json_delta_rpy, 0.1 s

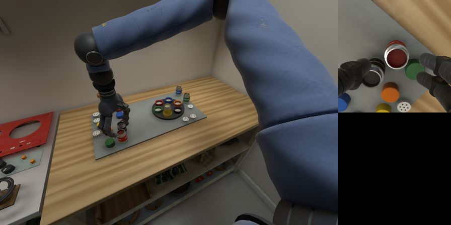R 635 68 973, -1 1 -100, -71 70 1, 68, tips 0 -46 177, 15 44 178, -15 44 178. Base. Camera 138 -29 1433, 73 -23 -64, -30 -95 0

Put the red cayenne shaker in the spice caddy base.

{"arm": {"position": {"x": -1.4, "y": -0.6, "z": -8.9}, "grip": 0.31, "thumb": {"thumb_x": 0.0, "thumb_y": 3.0, "thumb_z": 0.0}, "index": {"index_x": 0.0, "index_y": -4.0, "index_z": 0.0}, "middle": {"middle_x": 0.0, "middle_y": -4.0, "middle_z": 0.0}}}
